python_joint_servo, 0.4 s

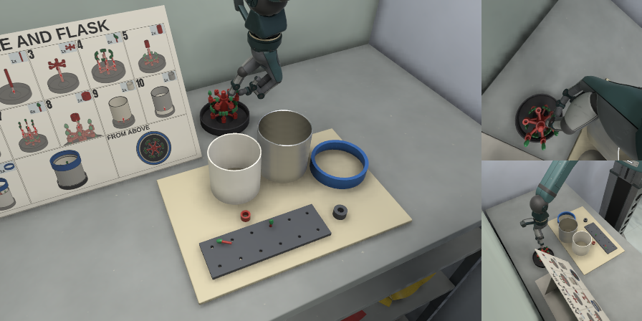R joints -7 76 54 48 113, 727 102 68, 21 58 -79, -19 -76 -62, 3, tips 21 21 125, 20 39 114, 6 40 64. Torso joints 817. Base. Camera 131 447 573, 61 -34 -72, -50 -87 -1
arm.servo_j([-0.114, 1.322, 0.935, 0.837, 1.968])
arm.gripper.move(0.003)
arm.move_thumb(0.021, 0.021, 0.125)
arm.move_index(0.020, 0.039, 0.114)
arm.move_middle(0.006, 0.040, 0.064)
torso.move(0.817)
base.move(0.000, 0.000, 0.000)

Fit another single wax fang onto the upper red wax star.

arm.servo_j([-0.144, 1.263, 1.069, 0.745, 2.305])
arm.gripper.move(0.001)
arm.move_thumb(0.021, 0.023, 0.125)
arm.move_index(0.020, 0.038, 0.114)
base.move(0.000, 0.000, 0.001)
